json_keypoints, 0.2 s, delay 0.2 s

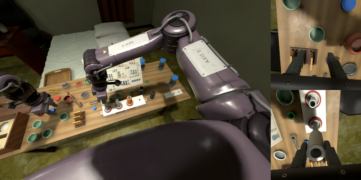R 432 81 973, 0 16 -99, -100 0 0, 34. L 476 382 932, 0 0 -100, 100 0 0, 47. Base. Camera 123 -20 1483, 51 -17 -84, -31 -95 0
{"right": {"points": [432.9, 61.2, 1090.9, 459.1, 81.0, 972.5, 405.6, 81.0, 972.7]}, "left": {"points": [476.4, 382.0, 1051.5, 510.0, 382.0, 931.5, 442.6, 381.9, 931.6]}, "base": [0.0, 0.0, 0.000]}

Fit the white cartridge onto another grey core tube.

{"right": {"points": [431.7, 92.0, 1057.2, 455.8, 92.5, 937.2, 408.0, 92.3, 937.1]}, "left": {"points": [476.2, 383.5, 1051.0, 509.8, 383.6, 930.9, 442.5, 383.5, 931.0]}, "base": [-0.1, 0.0, 0.000]}
